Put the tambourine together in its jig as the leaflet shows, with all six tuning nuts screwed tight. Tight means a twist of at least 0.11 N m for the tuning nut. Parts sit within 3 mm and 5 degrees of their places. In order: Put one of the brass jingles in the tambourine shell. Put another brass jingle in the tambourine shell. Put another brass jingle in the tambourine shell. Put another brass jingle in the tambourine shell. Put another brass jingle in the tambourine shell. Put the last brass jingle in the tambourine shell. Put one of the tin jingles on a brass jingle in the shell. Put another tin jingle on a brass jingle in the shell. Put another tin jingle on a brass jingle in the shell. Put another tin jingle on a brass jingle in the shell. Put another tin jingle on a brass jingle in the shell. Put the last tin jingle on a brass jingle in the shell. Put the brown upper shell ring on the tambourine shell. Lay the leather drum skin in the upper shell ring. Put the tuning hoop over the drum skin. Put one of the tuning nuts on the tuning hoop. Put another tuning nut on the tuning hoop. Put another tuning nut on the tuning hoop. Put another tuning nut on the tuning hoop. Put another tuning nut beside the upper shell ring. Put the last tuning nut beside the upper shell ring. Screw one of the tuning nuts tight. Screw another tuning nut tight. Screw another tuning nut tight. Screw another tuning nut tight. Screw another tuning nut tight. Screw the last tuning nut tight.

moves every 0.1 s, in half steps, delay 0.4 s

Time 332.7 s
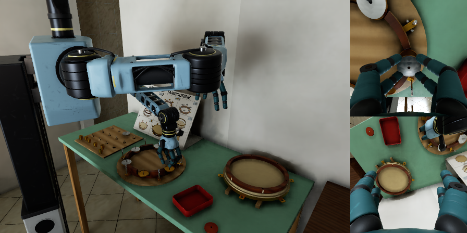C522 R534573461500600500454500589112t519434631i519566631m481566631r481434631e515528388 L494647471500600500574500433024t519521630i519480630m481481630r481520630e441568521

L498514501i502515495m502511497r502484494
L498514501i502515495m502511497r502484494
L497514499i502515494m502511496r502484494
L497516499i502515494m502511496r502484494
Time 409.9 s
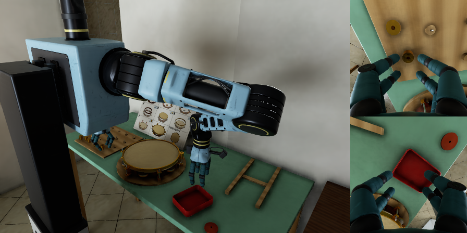C522 R523635429500600500467500406056t519464631i519536631m481535631r481464631e544545364 L405655520500600500581500559031t519524631i519476631m481476631r481523631e349547514

Lt500495500i500506500m500506500r500495500
Lt500497500i500503499m500503499r500498499
Lt500492498i500513496m500514496r500487496
Lt500496500i500505500m500505500r500496500
Li500503501
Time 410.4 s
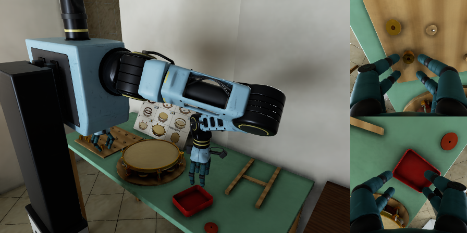C522 R523635429500600500467500406056t519464631i519536631m481535631r481464631e544545364 L405655520500600500581500559031t519524631i519476631m481477631r481523631e350548514

Lt500503501i500496502m500501502r500500502
Lm500502501r500498502
Lt500495498i500508497m500508497r500493498
Lt500485495i500521491m500518491r500482492
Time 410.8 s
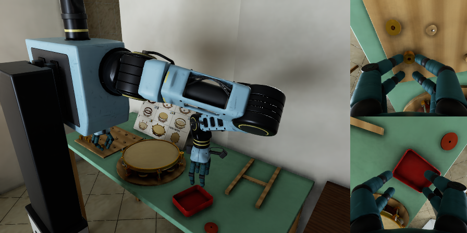C522 R523635429500600500467500406056t519464631i519536631m481535631r481464631e544545364 L405655520500600500581500559017t519517630i519484630m481486630r481515629e350548514

Lt500496500i500504500m500500501r500499500
L499496498t500499500i500505499m500502500r500497500
L499474498t500491496i500517493m500511495r500489495
L499448498t500483492i500528485m500523486r500477486
